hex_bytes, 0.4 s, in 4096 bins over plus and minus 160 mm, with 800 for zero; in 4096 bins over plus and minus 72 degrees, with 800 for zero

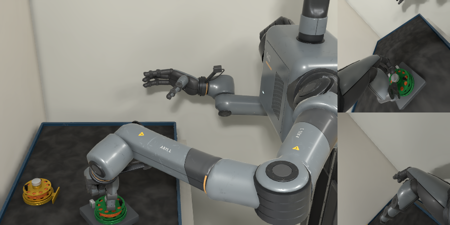R -31 617 1298, -78 6 -63, -63 -21 75, 96, tips 17 -13 122, 29 106 123, 6 107 125, -18 107 121. L -148 719 861, 0 100 -1, 41 -1 -91, 13, tips 17 -26 107, 26 -67 109, 6 -44 70, -13 -41 61. Base. Camera 783, 0 48 88, 100 0 0

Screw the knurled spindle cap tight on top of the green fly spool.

80080080080080080000080080080080080080080080080080080080081181E7F78027F94DCE8080B7D480E8027F980280080083F80180084C8018007FF
